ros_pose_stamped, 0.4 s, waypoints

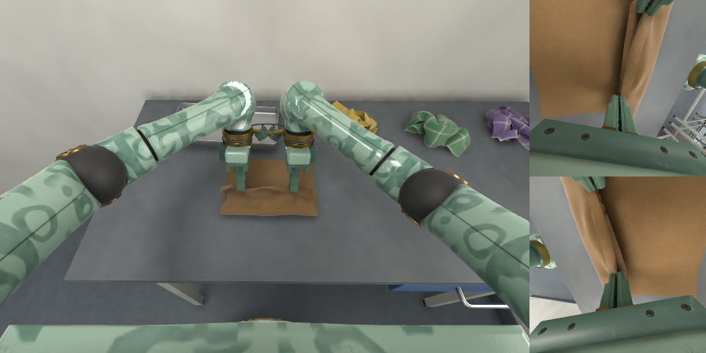R 449 -72 905, -37 1 -93, 93 -3 -37, 2. L 455 61 904, -37 1 -93, -93 2 37, 2. Base. Head 0 55. Camera 120 0 1418, 57 0 -82, 0 -100 0
right_pose: {position: {x: 0.4490, y: -0.0723, z: 0.9055}, orientation: {x: -0.704, y: -0.684, z: 0.132, w: 0.138}}
right_gripper: {position: 0.0024}
left_pose: {position: {x: 0.4548, y: 0.0613, z: 0.9036}, orientation: {x: 0.687, y: -0.702, z: -0.136, w: 0.131}}
left_gripper: {position: 0.0017}
base: {forward: 0.0000, left: 0.0000, turn_left: 0.000}
head: {pan: 0.000, tilt: 0.960}

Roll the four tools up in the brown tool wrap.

right_pose: {position: {x: 0.4641, y: -0.0728, z: 0.8981}, orientation: {x: -0.704, y: -0.684, z: 0.133, w: 0.138}}
right_gripper: {position: 0.0031}
left_pose: {position: {x: 0.4673, y: 0.0613, z: 0.8957}, orientation: {x: 0.687, y: -0.702, z: -0.136, w: 0.131}}
left_gripper: {position: 0.0028}
base: {forward: -0.0002, left: 0.0002, turn_left: 0.000}
